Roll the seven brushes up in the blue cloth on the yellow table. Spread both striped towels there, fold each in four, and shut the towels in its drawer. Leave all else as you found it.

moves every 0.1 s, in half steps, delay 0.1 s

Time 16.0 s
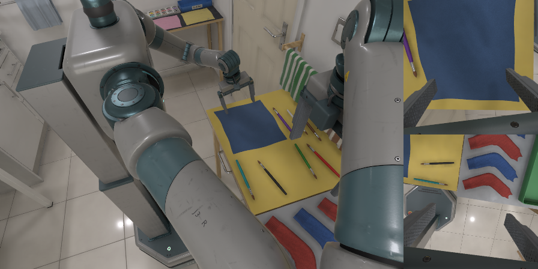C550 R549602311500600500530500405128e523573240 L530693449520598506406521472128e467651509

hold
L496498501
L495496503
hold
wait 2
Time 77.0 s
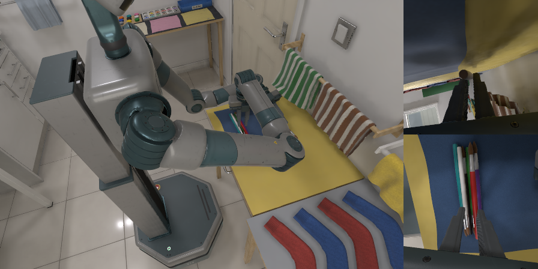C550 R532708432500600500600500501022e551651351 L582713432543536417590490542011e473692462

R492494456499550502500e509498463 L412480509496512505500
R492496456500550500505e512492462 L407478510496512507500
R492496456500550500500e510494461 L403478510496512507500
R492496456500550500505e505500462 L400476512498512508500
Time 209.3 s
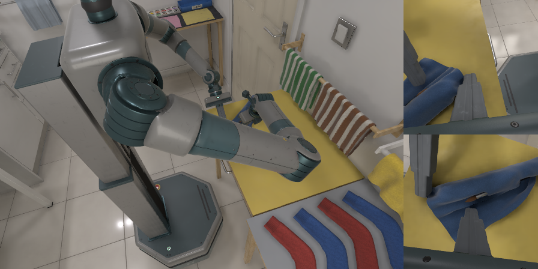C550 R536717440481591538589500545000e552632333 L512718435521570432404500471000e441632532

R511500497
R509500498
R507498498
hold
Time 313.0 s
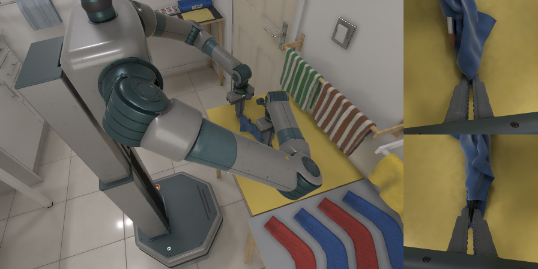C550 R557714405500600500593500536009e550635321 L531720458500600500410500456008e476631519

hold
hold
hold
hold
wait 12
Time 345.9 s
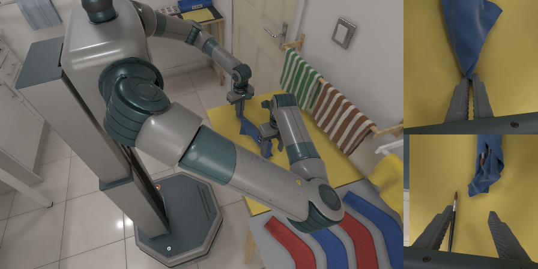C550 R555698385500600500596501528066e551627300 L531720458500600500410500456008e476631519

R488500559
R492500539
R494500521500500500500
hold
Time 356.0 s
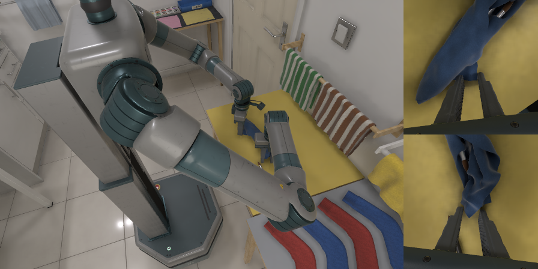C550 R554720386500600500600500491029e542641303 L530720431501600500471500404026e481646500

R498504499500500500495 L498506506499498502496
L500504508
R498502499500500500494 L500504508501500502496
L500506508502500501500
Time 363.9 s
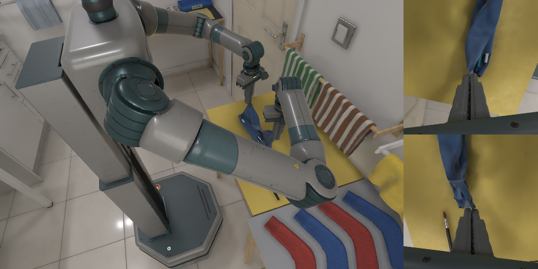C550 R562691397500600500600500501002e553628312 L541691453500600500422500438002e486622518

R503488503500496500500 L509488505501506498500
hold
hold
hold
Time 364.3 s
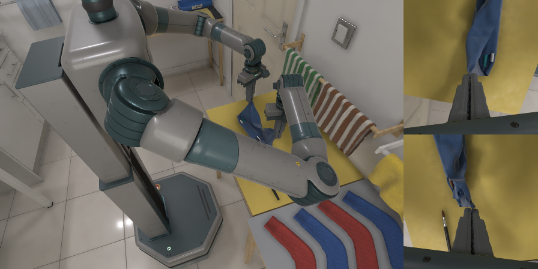C550 R563690397500600500600500503002e554627313 L542690454500600500420500440002e486621518

hold
hold
hold
hold
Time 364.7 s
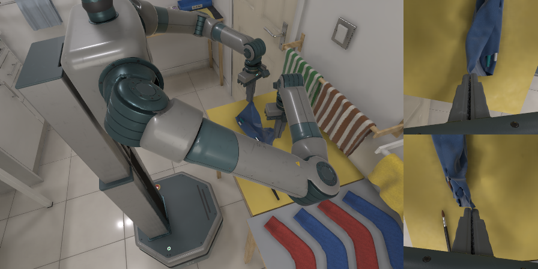C550 R563690397500600500600500503002e554627313 L542690454500600500420500441002e486621518

hold
hold
hold
hold
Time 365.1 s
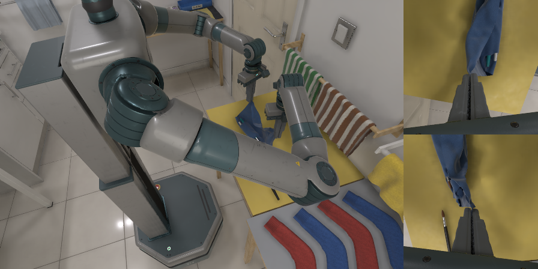C550 R563690397500600500600500503002e554627313 L542690454500600500420500441002e486621518

hold
R504498499501500498500 L502498501
R508500500 L505500504
R512500502501498496500 L511500505501502498500
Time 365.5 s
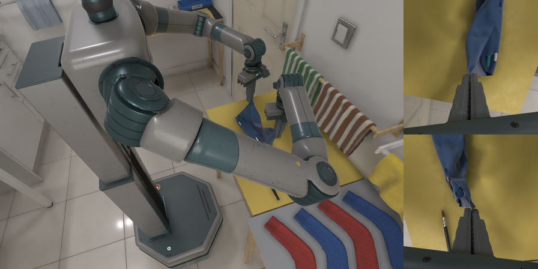C550 R563690397500600500600500503002e554627313 L542690454500600500420500441002e486621518

R516502503501496496500 L513500506501504498500
R518502503 L517502507501504496500
R520502504501496496500 L516502509501504496500
R520504504501496496500 L518504510502504494500
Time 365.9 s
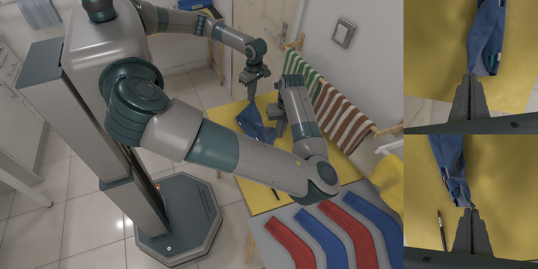C550 R566690398502600500600498505002e554627313 L545690456501600500419501442002e487620518

R522506504502494494500 L519506512502506494500
R524508505502494494500 L522508511502506494500
R524508503500494494500 L522508511502506494500
R526510504500494494500 L522510511502506494500
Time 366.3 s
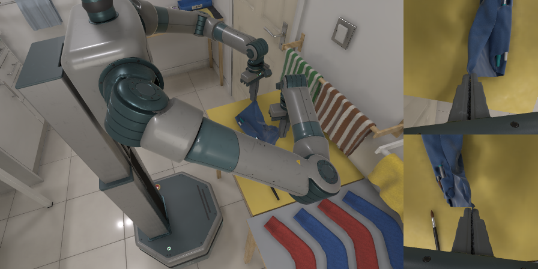C550 R569691398504600501600496507002e554627314 L548691457504600501417504444002e487620518

R525512506500494494500 L523512513504506495500e507496496
R525514506502494494500 L524516511504506495500e507496496
R525516506502494494500 L524516511502506494500
R526518504502494492500 L524518511502506494500
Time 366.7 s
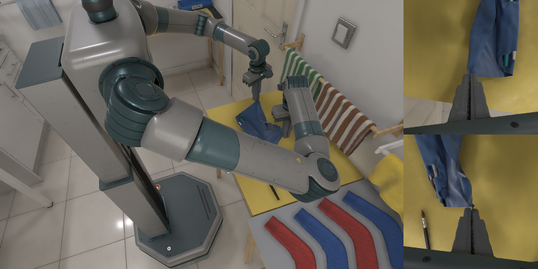C550 R574693400507600501599493510002e555626315 L552693459506600502416506446002e487620518

R526522504502494492500 L524520511502506492500
R524524503500494492500 L522522511504508493500
R522524504502492492500 L522524511504508493500
R522524504502492492500 L522526509502508492500
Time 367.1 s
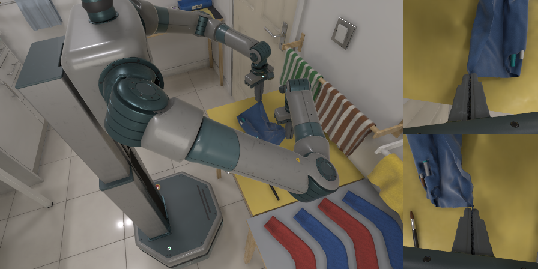C550 R578697400510599502599490513002e554627315 L555697461509600503414510449002e488620517

R522526504502492492500 L520526510502506494500
R520526504500494494500 L519528508502506494500
R520528504500494494500 L517528507502506492500
R518528503502494494500 L515528507502506492500
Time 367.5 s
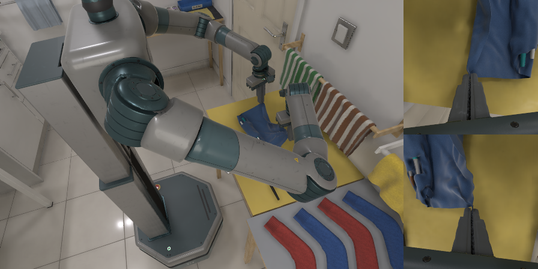C550 R581701401514599503597486517002e554628316 L559701463512599504413513453002e488622516

R516528503502492492500 L513528506502508492500
R514528502502492492500 L513528506504508495500
R510528501 L511528505504506495500
R508528502502494494500 L509528505504506495500
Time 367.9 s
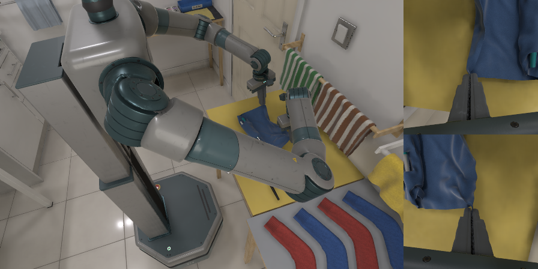C550 R584706402517598504596483521002e553630317 L561706464516599505412516456002e487624516

R508528500502494494500 L508528502502506494500
R506526502502494494500 L506526502502506494500
R506524502500494494500 L506524502502506494500
R504522501500494494500 L504522501502504494500
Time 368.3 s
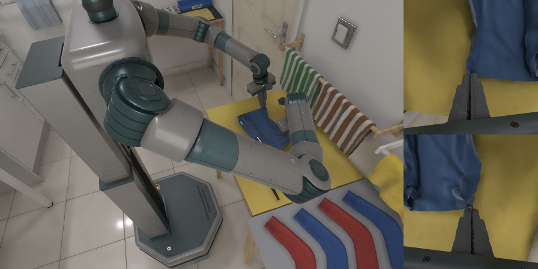C550 R586710402519598506595480523002e552632317 L563711465518598506411519459002e487626514

R502522501 L502522501502504494500
R502520499501496496500 L500520500501504496500
R501518498501496496500 L501520498501504496500
R500516500501496496500 L500516500501504496500
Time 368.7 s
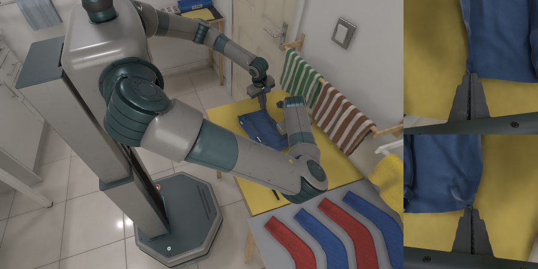C550 R587714402522597506594478526002e551633317 L564714465521598506410522462002e486628514

R498514499 L500514500
R498510499501498496500 L498508499
L498504499
hold
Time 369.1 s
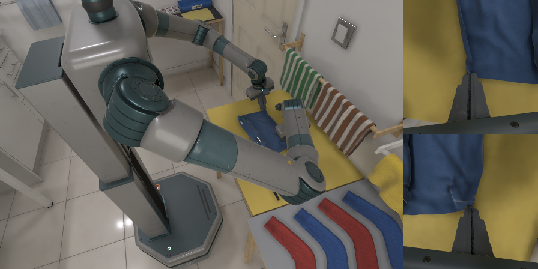C550 R587717403523597507593476527002e550634317 L564717465523597506410523463002e485629514

hold
R499498498500500500500
hold
hold
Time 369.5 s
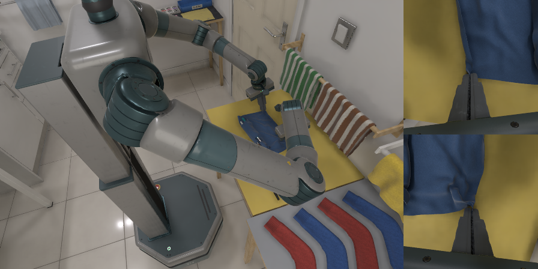C550 R587717402524597507593475528002e550635317 L564717465523597506410524463002e485629513

hold
hold
hold
hold
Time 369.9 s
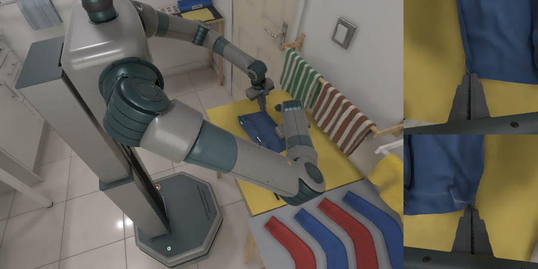C550 R587717402524597507593475527002e550635317 L564717465523597506410524463002e485629513

hold
hold
hold
hold
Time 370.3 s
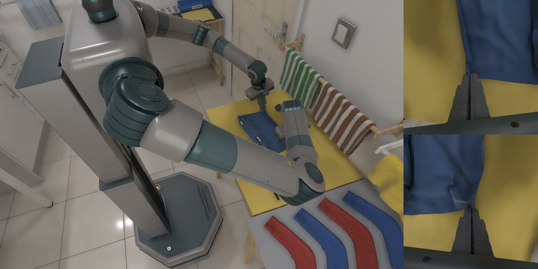C550 R587717402524597507593475527002e550635317 L564717465523597506410524463002e485629513

hold
hold
hold
hold
hold
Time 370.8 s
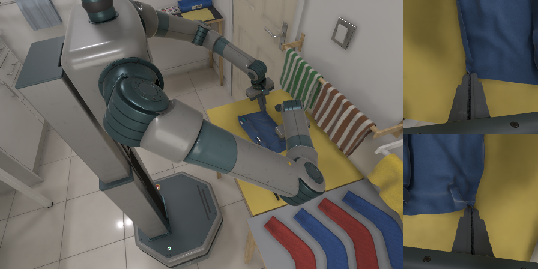C550 R587717402524597507593475527002e550635317 L564717465523597506410524463002e485629513

hold
hold
hold
hold
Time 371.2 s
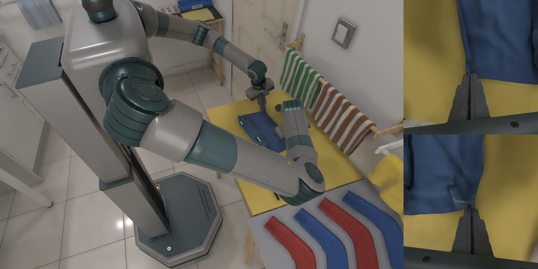C550 R587717402524597507593475527002e550635317 L564717465523597506410524463002e485629513

hold
hold
R500498500500500500521 L498498499502500501520
hold
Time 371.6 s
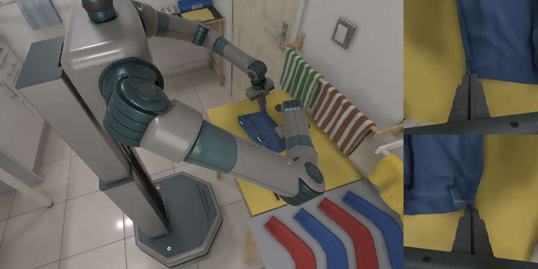C550 R587717402524597507593475527002e550635317 L564717465523597506410524463005e485629513

hold
R498498499
hold
hold
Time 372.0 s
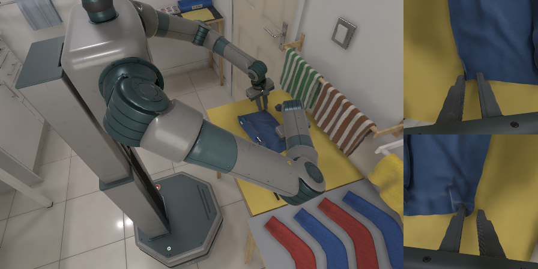C550 R587717402523597507593475527023e550635317 L564717465523597507410523463022e485629513

hold
hold
hold
R499490498499500502500 L498490499
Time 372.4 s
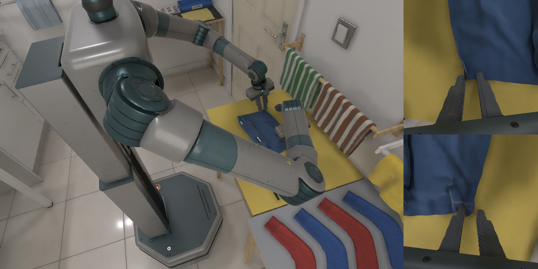C550 R587717402524597507593475527023e550635317 L564717465523597507410523463022e485629513

R497480497499498504500e510484501 L496480499499500502500
R493466494498498506500 L490468497498500506500
R488460492498498506500 L485460495498500508500
R476456489498498508500 L476454491497500510500
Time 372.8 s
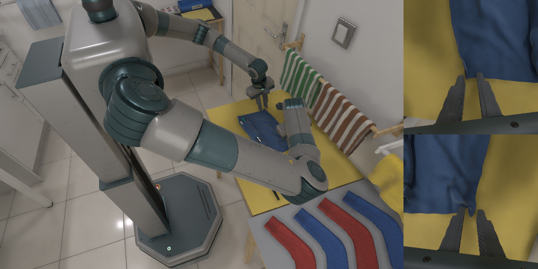C550 R587714402522597507593477528023e551633317 L563715465521598506410522463022e486628514

R469454486497496510503 L467454486497500510500
R457456483497496511500 L458456481497500510500
R450458479497496511503 L449458476497500511500
R442464476494496513500 L443464474497500511500
